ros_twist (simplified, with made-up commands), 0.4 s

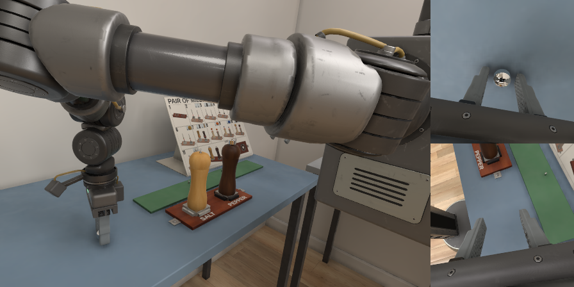R 440 -242 162, 5 64 -76, 100 -8 0, 52. L 495 390 14, -1 0 -100, 97 -26 -1, 40. Camera -19 605 392, 65 -71 -28, -72 -69 9

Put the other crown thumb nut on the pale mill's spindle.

right_twist: {linear: {x: 0.000, y: 0.000, z: 0.000}, angular: {x: 0.00, y: 0.00, z: 0.00}}
right_gripper: {position: 0.052}
left_twist: {linear: {x: 0.000, y: -0.001, z: -0.001}, angular: {x: 0.00, y: -0.02, z: 0.00}}
left_gripper: {position: 0.000}
